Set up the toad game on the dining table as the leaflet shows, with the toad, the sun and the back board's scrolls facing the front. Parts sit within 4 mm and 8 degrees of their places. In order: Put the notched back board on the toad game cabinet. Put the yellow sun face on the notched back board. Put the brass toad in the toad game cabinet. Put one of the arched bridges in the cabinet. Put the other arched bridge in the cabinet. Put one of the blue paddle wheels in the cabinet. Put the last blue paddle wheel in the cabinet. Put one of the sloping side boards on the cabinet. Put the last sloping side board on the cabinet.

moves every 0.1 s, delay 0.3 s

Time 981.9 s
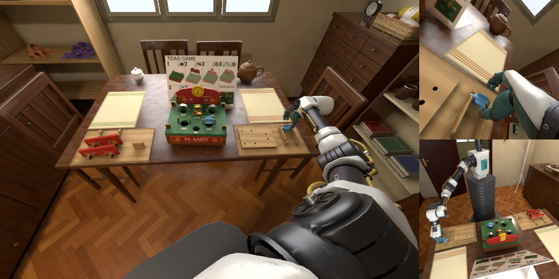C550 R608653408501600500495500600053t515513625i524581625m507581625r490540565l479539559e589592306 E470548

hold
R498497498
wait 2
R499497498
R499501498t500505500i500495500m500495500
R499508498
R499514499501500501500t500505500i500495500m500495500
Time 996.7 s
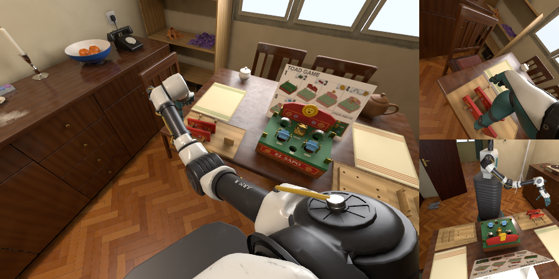C550 R473629401503600501501499600096t515488623i521603625m504606626r487606622l472602603e500605307 E470548

R522521491500516502500t500512500i500490500m500487501r500489500l500490502
R523524491500517502500t500513500i500488500m500488500r500488500l500486501
R520522493500516502500t500513500i500489500m500488500r500488500l500488500
R515520494500511501500t500510500i500489500m500488500r500488500l500496500
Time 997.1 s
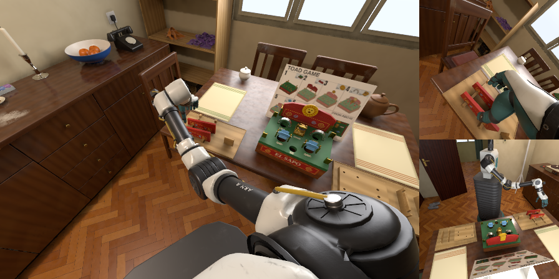C550 R477634400502600500513500599073t515504624i521591625m504593625r488594622l472591609e502608305 E470548

R509518495500506500500t500501500i500499500m500499500r500493500
R505514496t501512498i500493499m500497499r500493500l500498500
R501508498t500501500i500497500m500498500l500496500
R500503499t501513497i500490498m500493499
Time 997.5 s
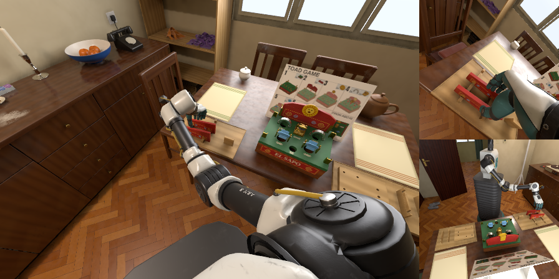C550 R485643397500600500531500595043t515519625i521577626m504577626r488578622l472579609e506613302 E470548

Rt499497500i500499500m500496500
Rt500506499i500497500m500499500
Rt499494502i500503501m500499501
hold
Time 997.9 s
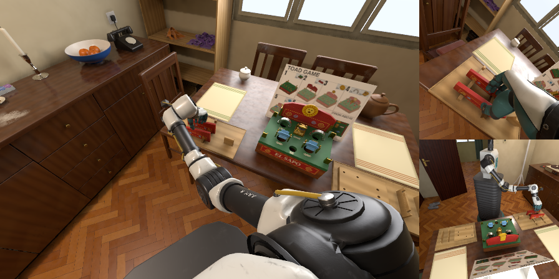C550 R485647397500600500532500595030t516527623i521570624m504574625r488573622l472575609e507615300 E470548

Rm500499500
hold
R500503499t500506500i500495500m500495500r500495500l500496500
R500511499
